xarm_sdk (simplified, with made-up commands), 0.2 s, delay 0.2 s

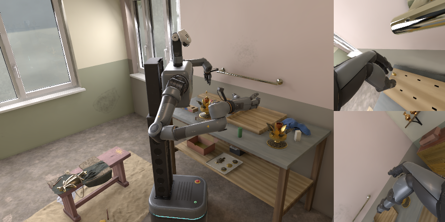R 440 -343 457, 20 98 -6, 98 -20 -1, 96, tips 17 -10 123, 28 100 125, 6 105 125, -18 104 121. L 226 803 157, 7 2 -100, 15 -99 -1, 27, tips 17 -25 123, 25 -69 125, 6 -68 124, -13 -40 67. Base. Camera 294 -1582 933, -19 89 -41, 98 18 -7
right.set_servo_cartesian([440.0, -343.4, 456.9, -166.7, -86.4, 65.2])
right.set_gripper_position(850)
right.move_thumb(16.7, -10.4, 122.6)
right.move_index(28.4, 99.7, 125.5)
right.move_middle(5.6, 104.7, 124.9)
right.move_ring(-17.7, 104.3, 121.1)
left.set_servo_cartesian([226.1, 803.1, 156.8, -179.2, -3.9, 8.7])
left.set_gripper_position(237)
left.move_thumb(16.8, -25.1, 123.5)
left.move_index(25.5, -68.6, 124.6)
left.move_middle(5.6, -68.1, 124.3)
left.move_ring(-13.1, -40.3, 66.6)
base.move(0.0, 0.0, 0.0)

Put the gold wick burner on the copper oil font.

right.set_servo_cartesian([440.1, -343.5, 456.0, -166.1, -86.4, 64.6])
right.move_thumb(16.9, -11.1, 122.1)
right.move_index(28.7, 104.1, 123.8)
right.move_ring(-18.0, 104.8, 121.1)
left.set_servo_cartesian([200.2, 862.9, 105.7, -176.4, 0.5, -8.7])
left.set_gripper_position(239)
left.move_thumb(16.9, -24.8, 123.5)
left.move_index(25.4, -68.6, 124.6)
left.move_middle(5.6, -68.3, 124.3)
left.move_ring(-13.1, -40.5, 67.2)
